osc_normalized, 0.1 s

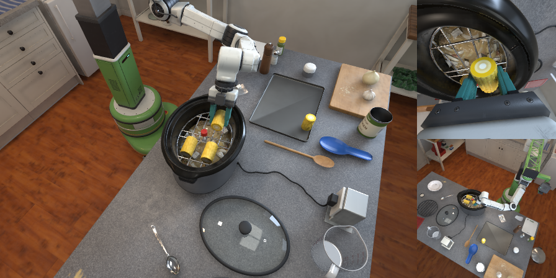R 751 -471 199, 1 -45 -89, 100 1 0, 45. Base. Camera 916 -1010 886, -21 53 -82, 94 33 -3

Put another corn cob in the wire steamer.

[0.000, 0.000, 0.000, 0.000, 0.000, 0.000, 0.15, 0.000, 0.000, 0.000]
